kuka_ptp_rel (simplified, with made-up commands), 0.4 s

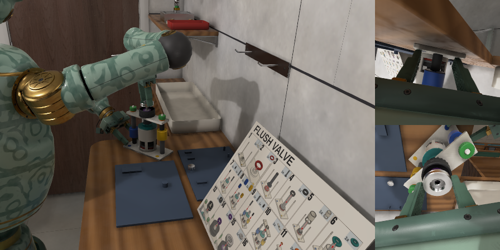R joints 124 43 -110 107 131 -100 125, 485 -217 200, 10 -7 -99, 55 83 0, 47. L joints 67 10 -80 69 -80 49 -78, 494 -134 22, -9 -86 -51, 99 -10 0, 55. Torso joints 317. Base. Camera -426 -845 594, 82 41 -40, 46 -89 3

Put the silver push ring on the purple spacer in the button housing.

R: PTP_REL {A1 -1.05, A2 0.17, A3 -0.16, A4 0.41, A5 -1.46, A6 0.92, A7 -0.01}
R: GRIP(43.8)
